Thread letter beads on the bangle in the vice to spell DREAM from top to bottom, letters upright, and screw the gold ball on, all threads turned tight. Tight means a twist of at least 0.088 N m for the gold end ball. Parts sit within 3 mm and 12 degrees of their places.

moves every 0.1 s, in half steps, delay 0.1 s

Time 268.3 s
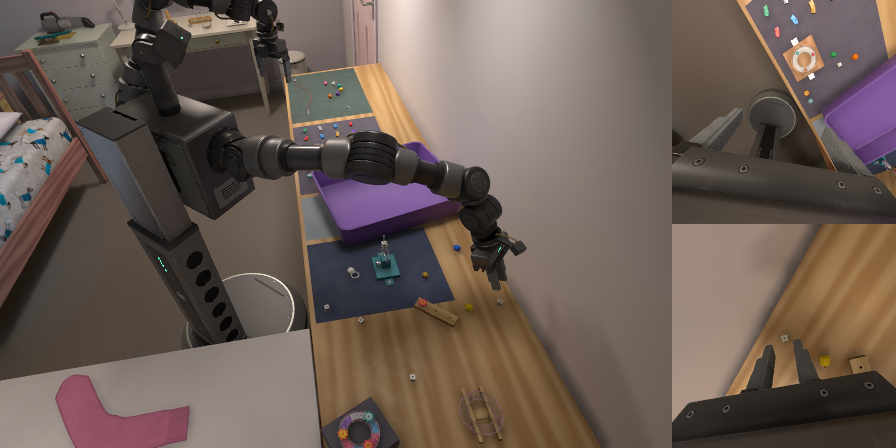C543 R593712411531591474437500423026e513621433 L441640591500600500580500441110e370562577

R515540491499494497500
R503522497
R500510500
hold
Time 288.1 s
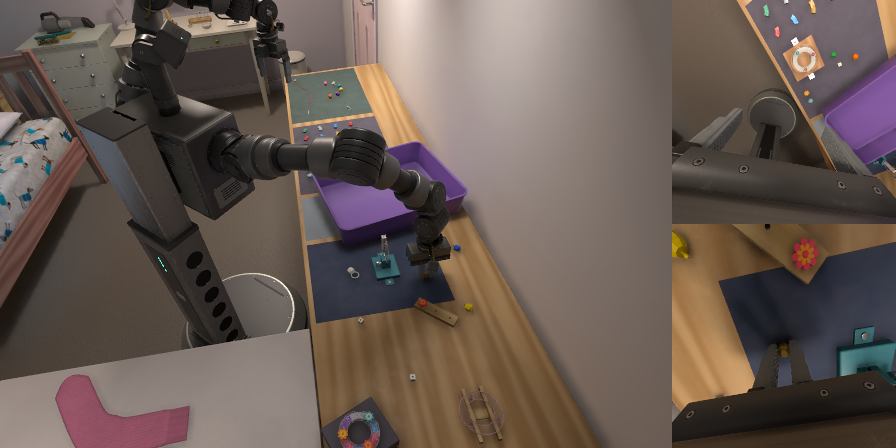C543 R549729436500600500402500483016e505614425 L441640591500600500580500441110e370562577

R494466504500472500500
R486454507500448500500
R480454511500430500500
R480458511500418500500
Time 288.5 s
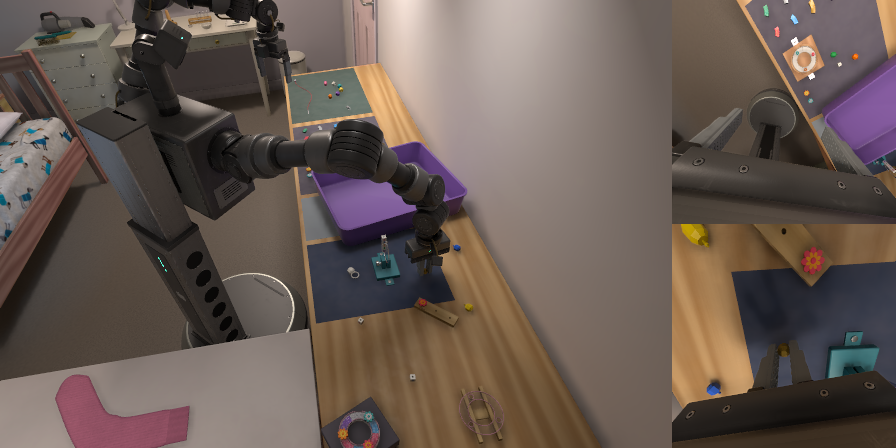C543 R548723437500600500407500464016e504608426 L441640591500600500580500441110e370562577

R480462511500416500500
R481466509500416500500
R481468509500416500500
R481470509500416500500e488458527
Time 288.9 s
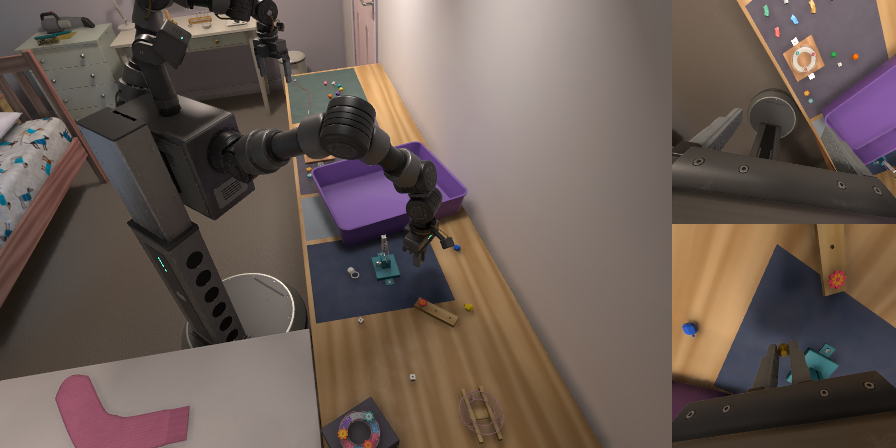C543 R544715439500600500443500418016e501598430 L441640591500600500580500441110e370562577

R481470509500416500500
R483470510500416500500
R483472510502416501500
R481472509502416501500
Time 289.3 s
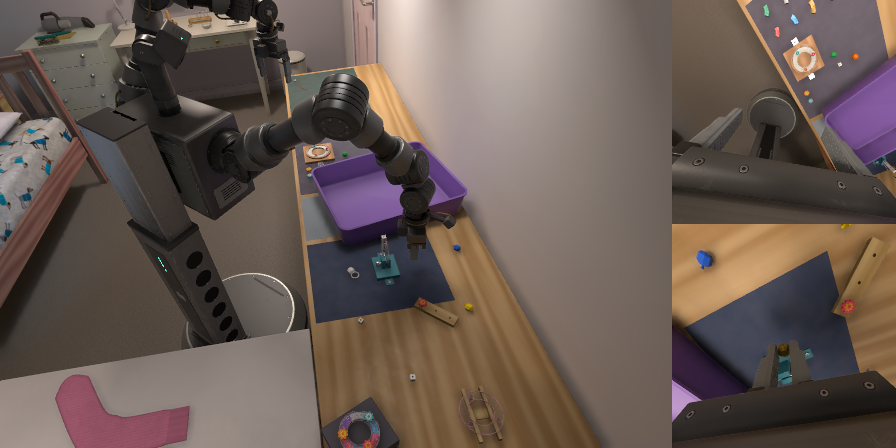C543 R540709441500600500500500400016e498590436 L441640591500600500580500441110e370562577

R481472509500416500500
R481472509500416500500
R481474509500416500500
R480474511500416500500e486468531
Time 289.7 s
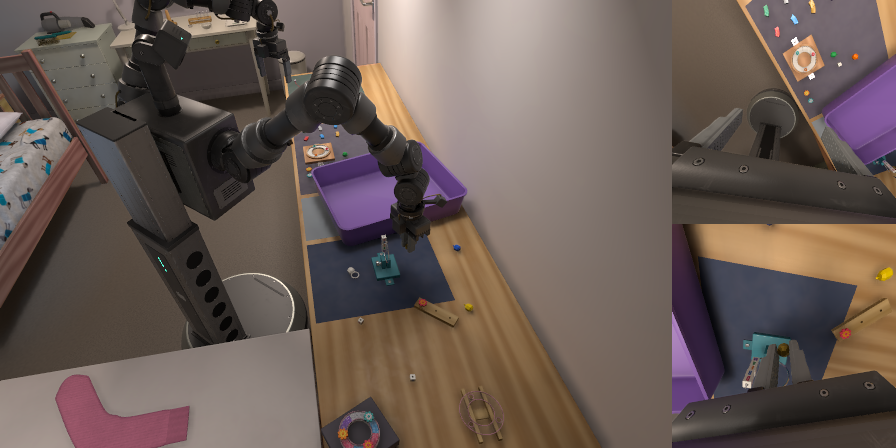C543 R537703443500600500556500417016e495583440 L441640591500600500580500441110e370562577

R480474511500414500500
R477472512500416500500e475474506
R475472513500416500500e464486468
R472472514500416500500e457496444
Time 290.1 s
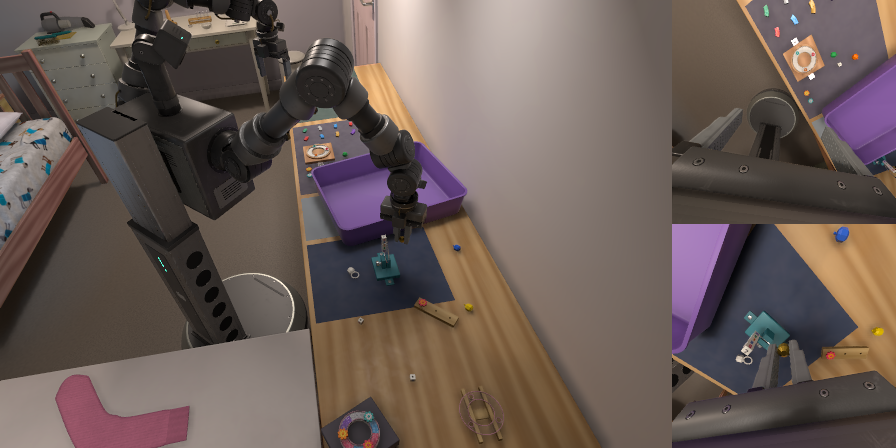C543 R532698445500600500593500464016e491577445 L441640592500600500580500441110e370562577

R467474514500416500500e459504436
R461480518500418500500e463512435
R460490521499428502500e473518442
R471500516499456502500e486522457
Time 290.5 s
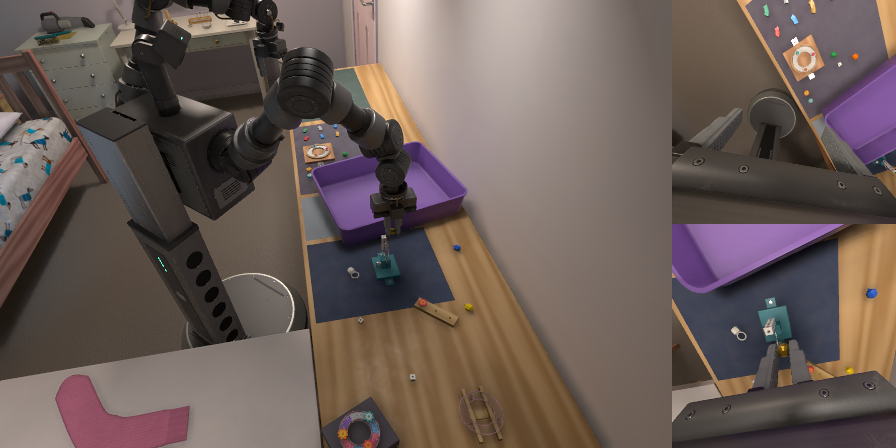C543 R526693448501600500597499523016e482577432 L441640591500600500580500441110e370562577

R485506509500484500500e498518475
Re500510489
R499502502500500500500
R500500500
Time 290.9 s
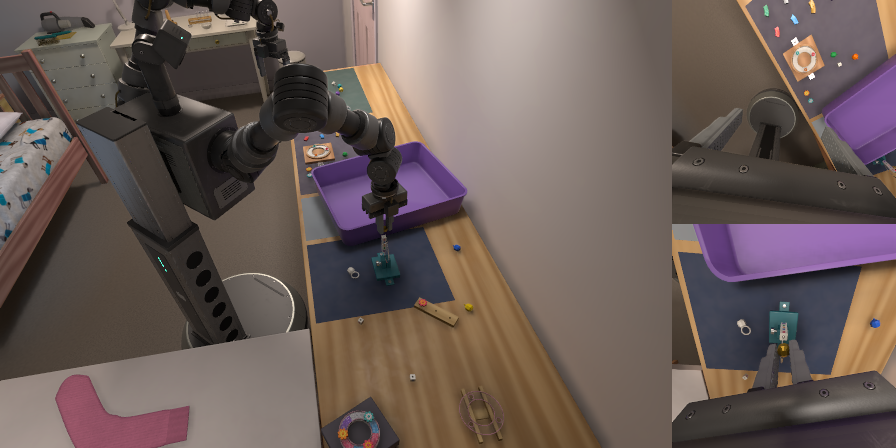C543 R522693451500600500591500542016e480581426 L441640591500600500580500441110e370562577

hold
hold
hold
R498512504
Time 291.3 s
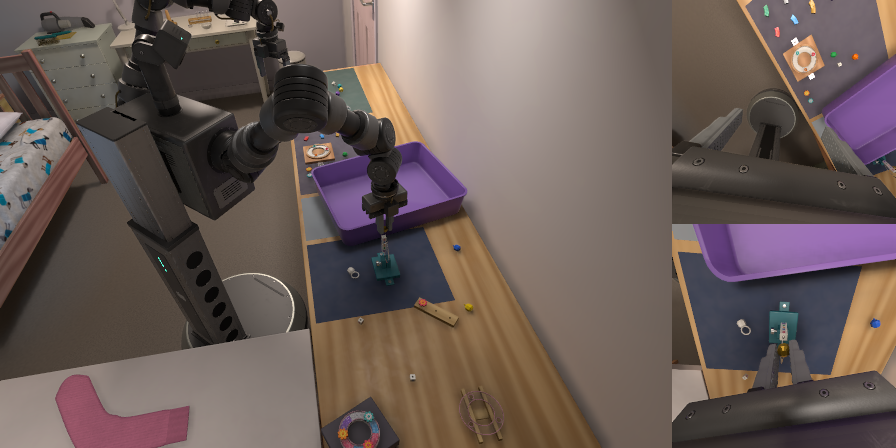C543 R522693451500600500591500542016e481581426 L441640591500600500580500441110e370562577

R497522507
R496524505
R499520502
R500516500
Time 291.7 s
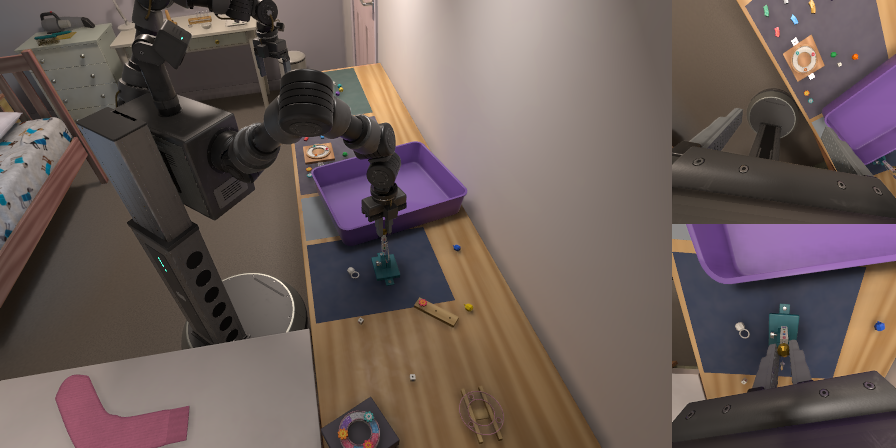C543 R521697451500600500591500542016e483583426 L441640591500600500580500441110e370562577

R498512499
R498506499
R497506501500504500500
R497506501500526500500
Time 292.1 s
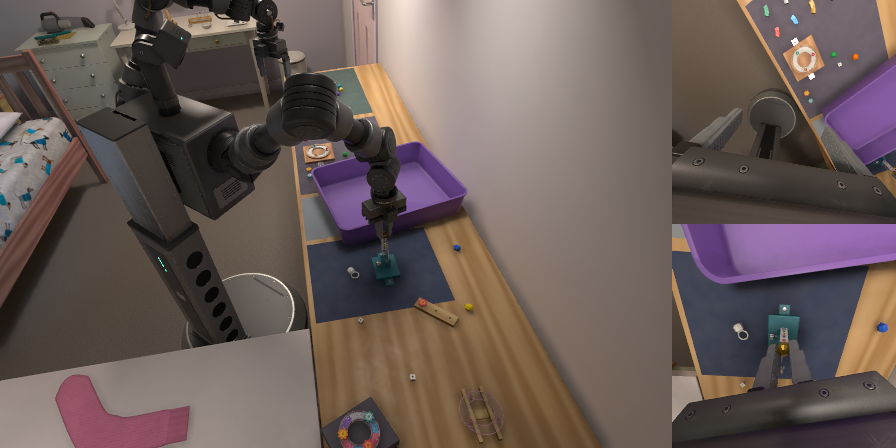C543 R521699451500600500591500541016e484585425 L441640592500600500580500441110e370562577

R497506501500554500500
R497506501499584502500
R497506501501608503500
R499506502502620501500
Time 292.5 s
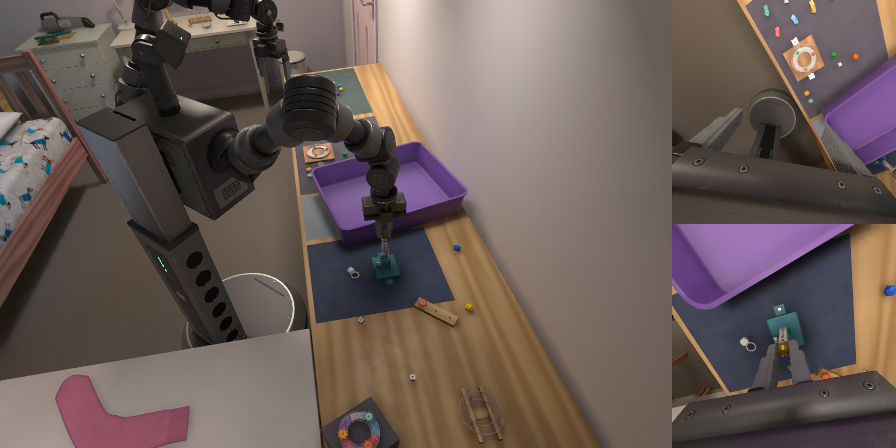C543 R521699451500600500600500498016e484585425 L441640591500600500580500441110e370562577

R500506500500622500500
R500506500500622500500
R500506500500622500500
R500506500500622500500
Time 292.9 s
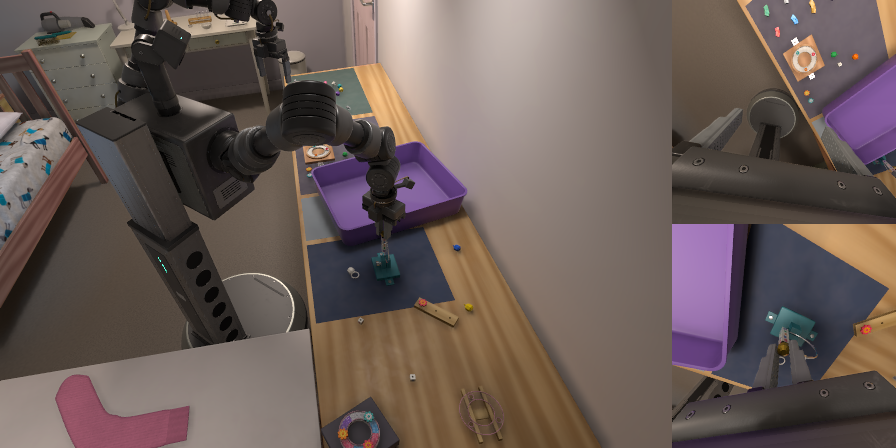C543 R521699451500600500555500417016e484587422 L441640592500600500580500441110e370562577

R500506500502624501500
R501506498502624501500e503506497
R501506498500624500500
R501504498499624502500
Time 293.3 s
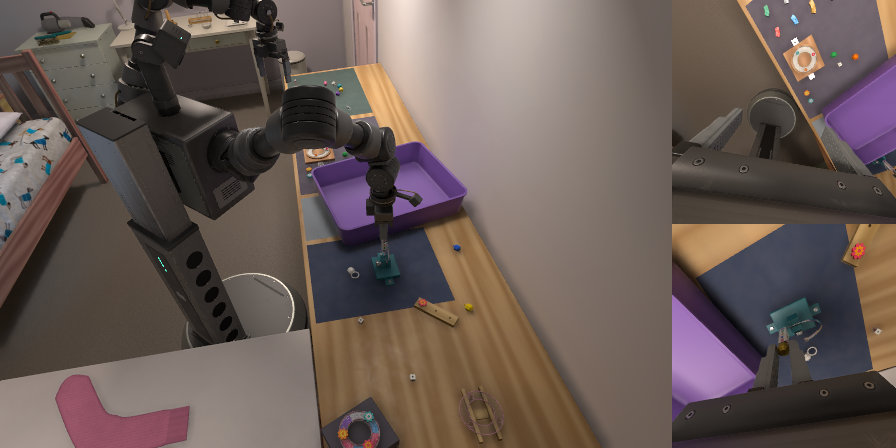C543 R521699452500600500482501402016e484588421 L440640592500600500580500441110e370562577

R501504498499622502500
R501504498499624502500
R502504496500624500500
R502504496500624500500
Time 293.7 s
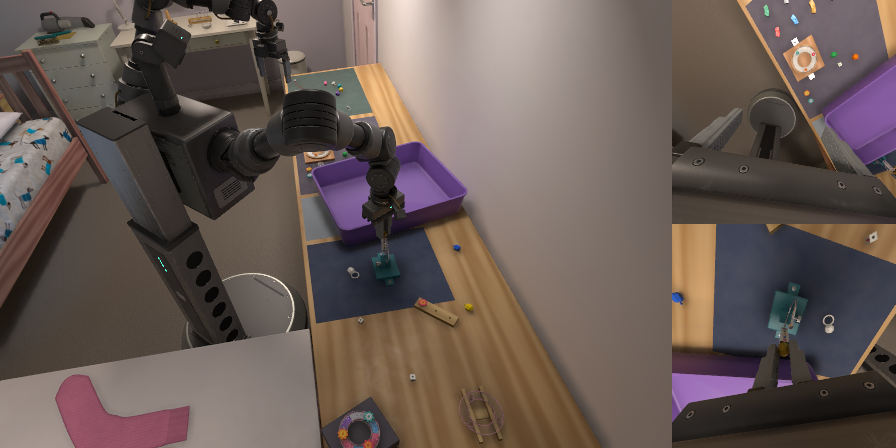C543 R521699452500600500413500450016e484589420 L441640592500600500580500441110e370562577

R500504496499624502500
R500504496499622502500
R500504496499624502500
R499504497499624502500
